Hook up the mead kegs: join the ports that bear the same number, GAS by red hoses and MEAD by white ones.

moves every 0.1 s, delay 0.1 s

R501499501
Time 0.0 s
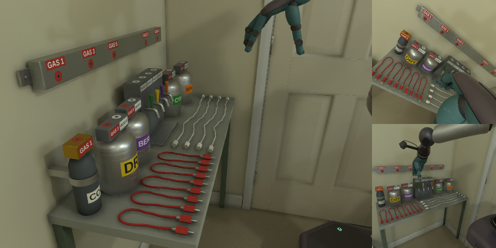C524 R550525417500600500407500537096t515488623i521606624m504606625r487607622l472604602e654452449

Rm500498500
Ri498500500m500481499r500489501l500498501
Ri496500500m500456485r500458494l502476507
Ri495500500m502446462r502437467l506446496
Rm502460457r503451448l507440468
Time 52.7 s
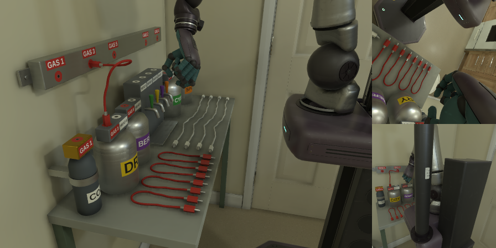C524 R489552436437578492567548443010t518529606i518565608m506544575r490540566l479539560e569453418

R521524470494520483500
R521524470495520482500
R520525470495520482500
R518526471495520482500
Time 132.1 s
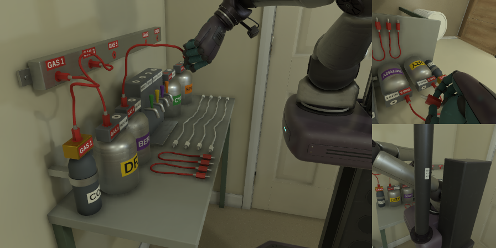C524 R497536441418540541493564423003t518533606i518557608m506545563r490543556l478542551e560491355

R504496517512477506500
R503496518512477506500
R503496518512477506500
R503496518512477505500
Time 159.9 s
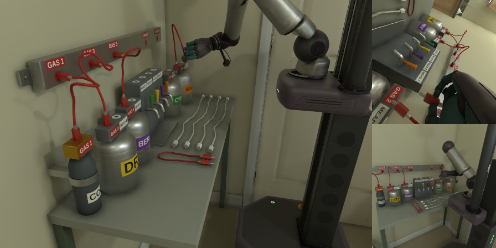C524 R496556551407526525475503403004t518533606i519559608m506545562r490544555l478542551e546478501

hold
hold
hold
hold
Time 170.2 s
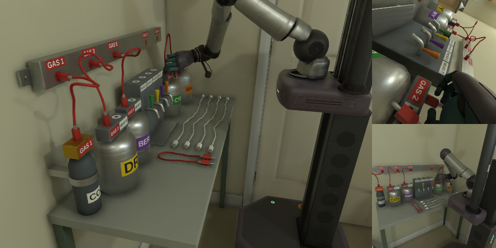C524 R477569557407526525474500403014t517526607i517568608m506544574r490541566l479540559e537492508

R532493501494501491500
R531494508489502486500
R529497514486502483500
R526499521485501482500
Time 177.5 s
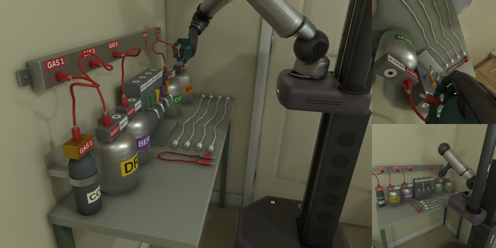C524 R487553549410535475542579456003t518534606i518558607m507545563r490543556l478541551e543483491

R499490493515479508500
R499490493514479508500e501500492
R499490493514479508500
R499490493514479508500
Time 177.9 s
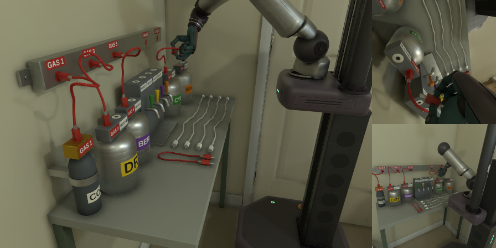C524 R487550546414533461543588480003t518534606i518558607m507545563r490543556l478541551e544482489

R499490493514479509500
R498490492514479509500
R499490492514479509500
R499489493514479509500
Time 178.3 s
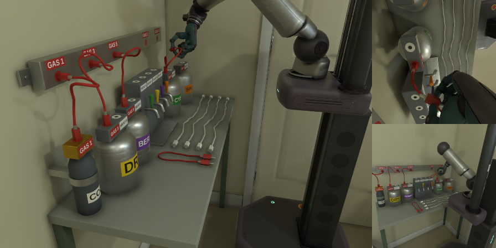C524 R486547543422533447537593503003t518534606i518558607m507545563r490543556l478541551e545482486

R498489493514479509500
R498489493514479509500
R498490493513479508500
R499490493513480508500
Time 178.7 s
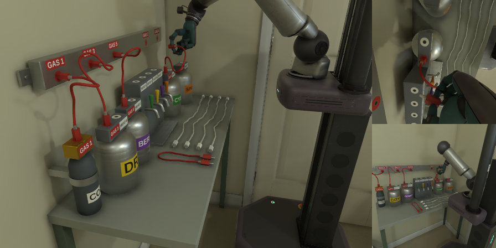C524 R486544541432535436525594524002t518534606i518558607m507545563r490543556l478541551e547480485

R499492495511483507500
R500493496509487505500e502500495
Re500501496
hold
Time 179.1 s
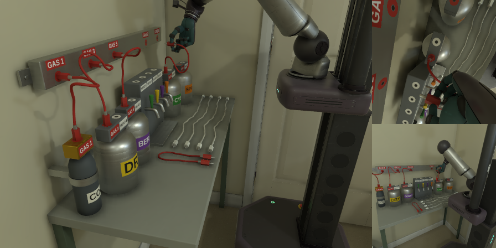C524 R485542539442539429514591539002t518534606i518558607m507545563r490543556l478541551e548479483

R501499500501499501500
R501499500
hold
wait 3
R495500502
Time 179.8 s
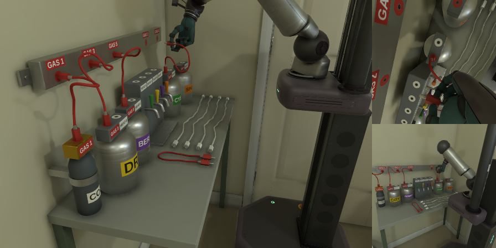C524 R485542538442540428512591541002t518534606i518558607m507545563r490543556l478541551e548479482

R487500504
R477500506499499500500
R472501508
R469501508500499501500
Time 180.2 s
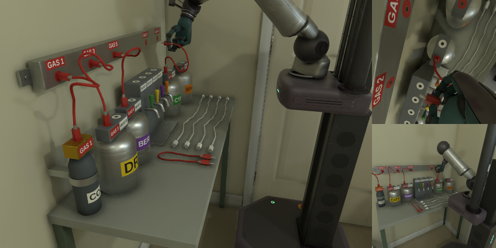C524 R481542539443540428512591540002t518534606i518558607m507545563r490543556l478541551e547481484

R469500509500499501500
R472500507
R477499506
R484500505
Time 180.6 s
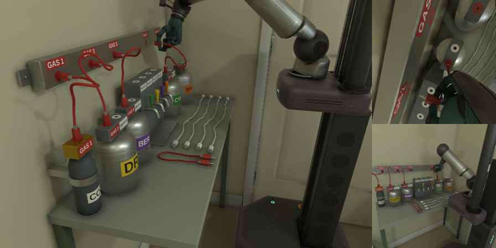C524 R471542542444539427511591540002t518534606i518558607m507545563r490543556l478541551e542484489

R489499503
hold
R498499501
hold
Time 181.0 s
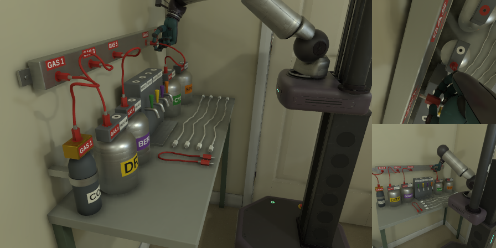C524 R468542543444539427511591540002t518534606i518558607m507545563r490543556l478541551e541486491

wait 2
R501499501
R500499501
R499499502
R498499502
R497499502
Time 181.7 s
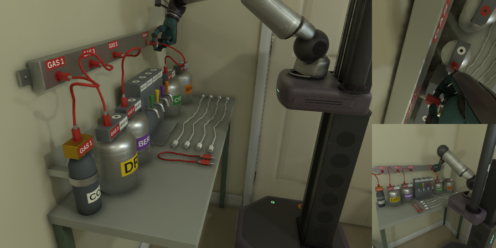C524 R467542543444539427511591540002t518534606i518558607m507545563r490543556l478541551e540487492

R496499502
R496499502
R497499502
hold
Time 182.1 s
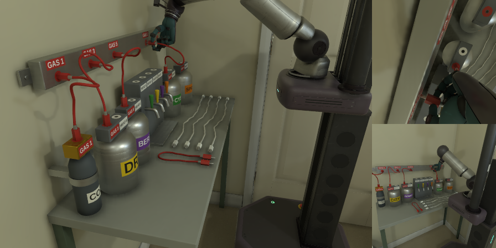C524 R466542544444539427511591540002t518534606i518558607m507545563r490543556l478541551e540487493

hold
hold
R498498501t504524483i505477484
R497497501t505526481i506475482
R496496501i506474481
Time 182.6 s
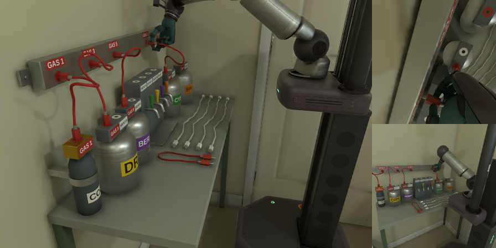C524 R465542544443539427511591540002t517534606i518558607m507545563r490543556l478541551e540488493

R494495501
R492495501
R490494501
R491494501
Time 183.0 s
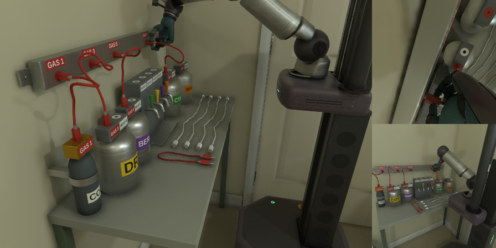C524 R464542544444539427511591540002t518535605i518559608m507545563r490543556l478541551e539488494

R490495501
hold
hold
Rt505523484i507472479
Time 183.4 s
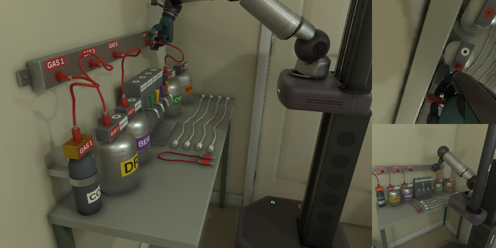C524 R463541544443539428512591540001t517537604i518560608m507545563r490543556l478541551e539488495

R493496501
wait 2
R492497501
R491497501
R490497501
R489497501
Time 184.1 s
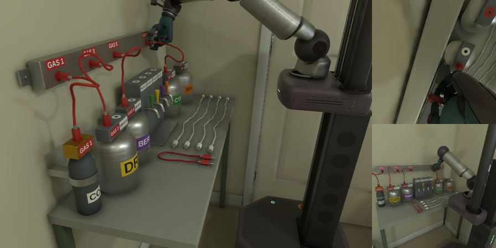C524 R463541544443539428512591540001t516537603i518561608m507545563r490543556l478541551e539489495

hold
hold
hold
Rt506522487
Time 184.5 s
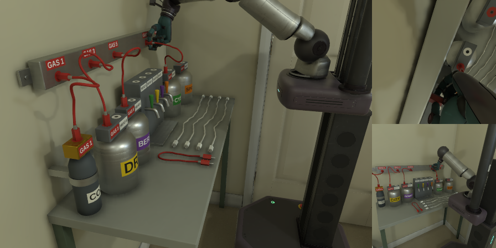C524 R462541544443539428512591540000t516538602i518561608m507545563r490543556l478541551e538489495

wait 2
R496499502
R499500502
R501501503
R503502503
R504502503e499503498
R505502502
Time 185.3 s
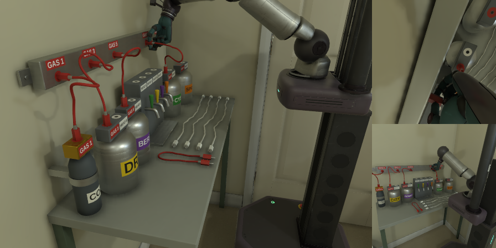C524 R462541544443539427511591540001t516537603i518561608m507545563r490543556l478541551e539489495

hold
hold
Rt505524485i507472480
hold
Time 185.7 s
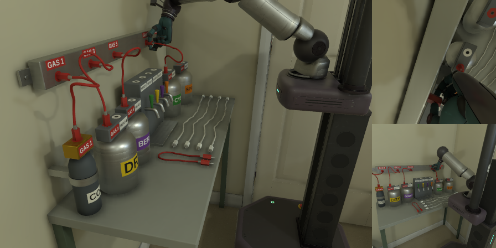C524 R462542544443539427511591540001t517536604i518560608m507545563r490543556l478541551e538489494

hold
Rt502513493i503484491
Rt500500499i500499500
R503500501t500498500i499502499
Rt500497500i499504499
R502500501t500492502i499507499m500499503r500499502l500499501
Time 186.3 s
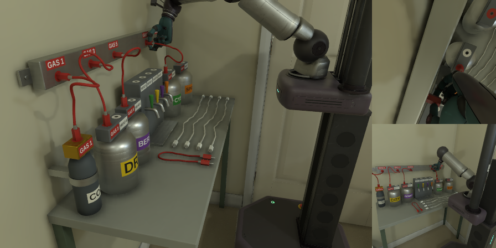C524 R463542544444539427511591541004t517534605i518561609m507545563r490543556l478541551e538489494

Rt499491502i499507499m500499507r501497503l501498505
Rt500493501i499503499m500498507r500498506l501499504
Rt500499500m500500506r500499504l501498504
Ri500499500m500500504l501499504
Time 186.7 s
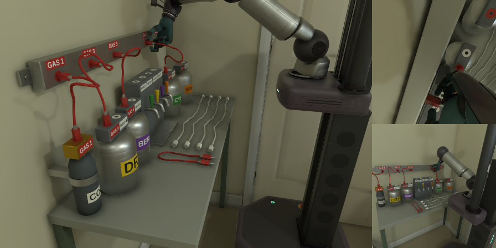C524 R463542544443539427511591540016t517525606i517568608m507543569r490540559l478540554e539489494

R501499500m500500503r500500502l500500504
R501498501m500500503r500500502
R501497502r500500502
R504495507500500501500r500500502
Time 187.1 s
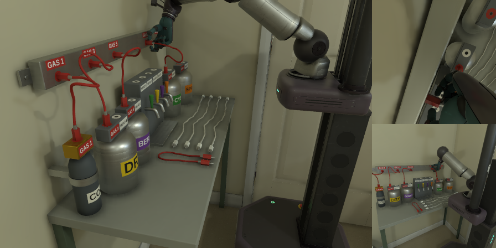C524 R463542545443539427511591540014t517526606i517568608m507543573r490540563l478539559e539489494

R509491515501501501500m499501502r500500502
R517486525502503503500m499500500r500500502
R524483532504506506500
R530481536507510510500m500500499
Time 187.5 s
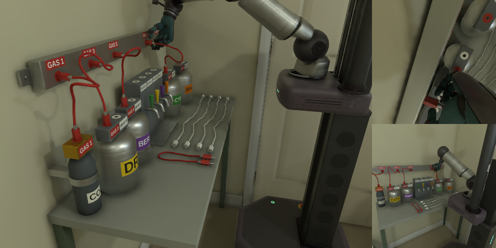C524 R465540548442539428510591541014t517526606i517568608m506544575r490540565l478539559e539488496

R534480538510513514500
R536480539511516516500
R537480539512517517500e518482485
R537482539512518516500e516484486
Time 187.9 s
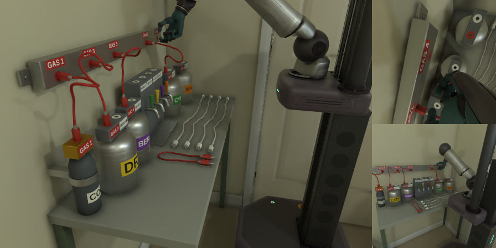C524 R473534559430537439504588548014t517526606i517568608m506544574r490540566l478539559e544482494

R537485538512518516500e514487487
R536496533511518513500
R536514527510519510500
R535534520509521505500
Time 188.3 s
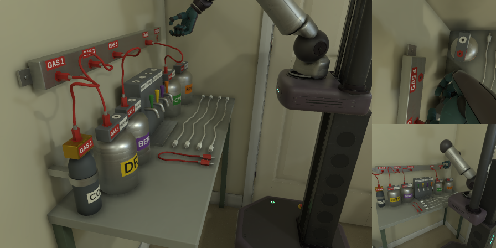C524 R484529572414530458500581558014t517526606i517568608m506544574r490540566l478539559e548477490

R534550514507523502500
R533561510506524499500
R533567508505524498500
R533569507505524497500e479537477
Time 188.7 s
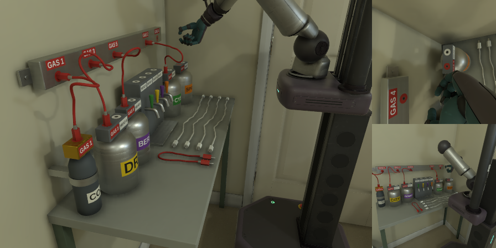C524 R494541578406529481511576564014t517526606i517568608m506544574r490540566l478539559e547480483

R534569508505524497500
R535565508505523495500
R535559510503522492500
R535550511500520488500
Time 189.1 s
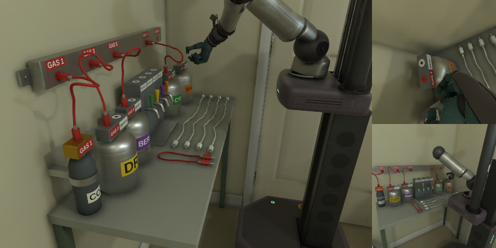C524 R503563581406533506529572563014t517526606i517568608m506544574r490540566l478539559e541492477

R535541513497518484500
R534534514495517481500
R534530514494516480500
R533528515494516479500
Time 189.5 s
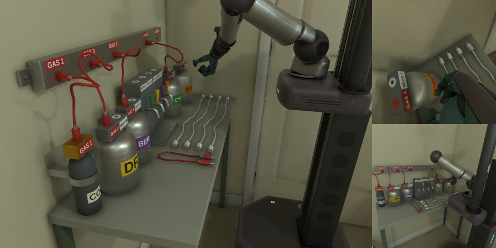C524 R514578584415546524551567554014t517526606i517568608m506544574r490540566l478539559e537498476

R533527515494515479500
R533527516494516479500
R533527515494516478500
R534528515493516478500
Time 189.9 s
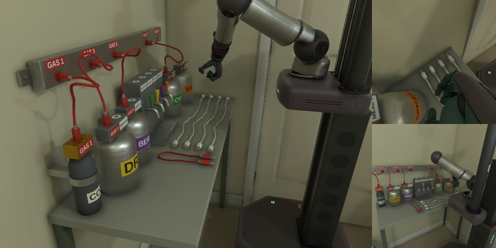C524 R525587589431565533572557539014t517526606i517568608m506544574r490540566l478539559e535500480

R535528515493516478500
R535528516493516478500
R535528516494516479500
R534528516494516479500
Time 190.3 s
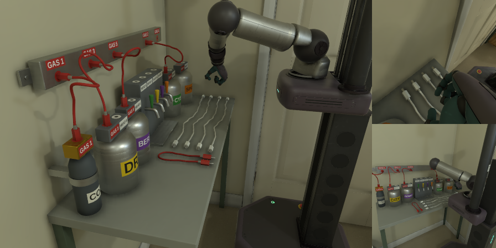C524 R536597593454581537589541522014t517526606i517568608m506544574r490540566l478539559e529514483

R534528515494516479500
R533528515493516479500
R533528515493516479500
R530526513494514481500
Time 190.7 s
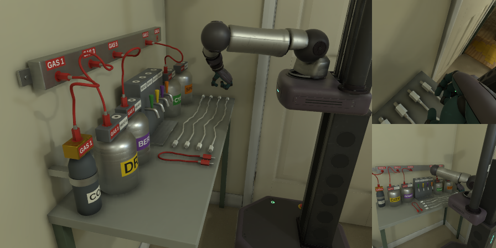C524 R547606598480591536598520503014t517526606i517568608m506544574r490540566l478539559e525529491

R525521511495511484500
R517514507497508489500
R510508504
hold
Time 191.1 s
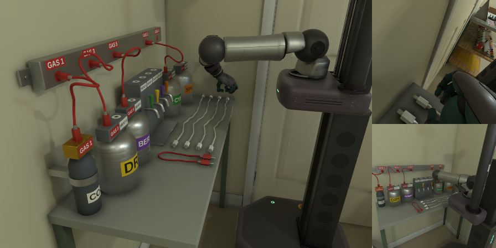C524 R556613601501595532599502489014t517526606i517568608m506544574r490540566l478539559e524541500

hold
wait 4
R500500501
hold
hold
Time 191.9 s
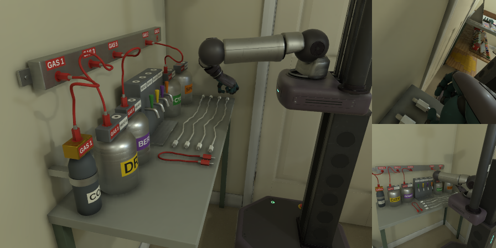C524 R557614601504595531599500488014t517526606i517568608m506544574r490540566l478539559e524542501

hold
R501505502t500499500i500501500
R501511504499499500500
R501518507
R501521508499498501500
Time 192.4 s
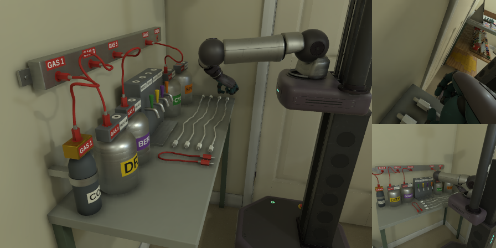C524 R557615602504595531599500488015t517526606i517568608m506544574r490540566l478539559e524543502

R502521507
R503518505
R505514503500500500500e501511504
R507511501500501500500e501510504
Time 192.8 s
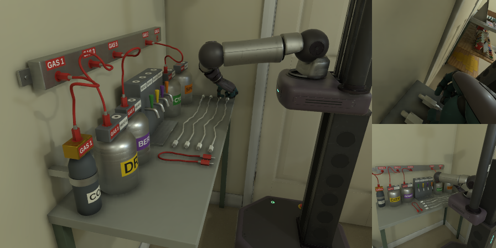C524 R557622604503595530599500489015t517526606i517569608m506544574r490540566l478539559e524546505

R508509500500502500500e501509503
R508508500500503500500
R506507500
R504506500500502500500
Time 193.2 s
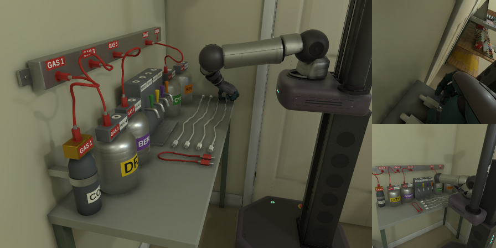C524 R559625605504595530599500488015t517526606i517569608m506544574r490540566l478539559e525549506

hold
R502502500
hold
hold
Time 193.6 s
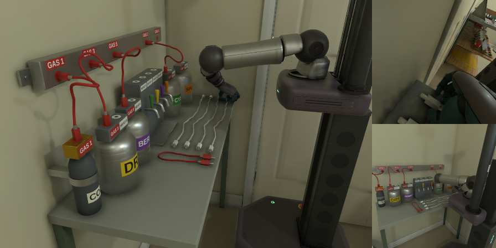C524 R560626605504595530599500486016t517525606i517568608m506544574r490540566l478539559e525550507

Rt501505500i501495500
hold
Ri500495500
Ri500495500
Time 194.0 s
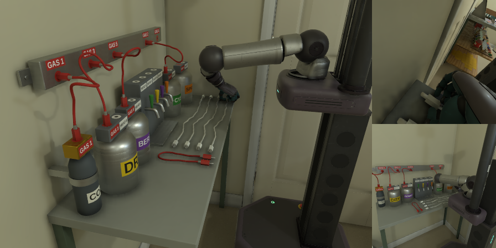C524 R560626604504595530599500486011t518529606i518565608m506544574r490540566l478539559e525550507

Ri500495500
Rt500502500i501495500
Rt500501499i501498499r500500499
Rt500506497i501495496m500500497r500500497l501500498
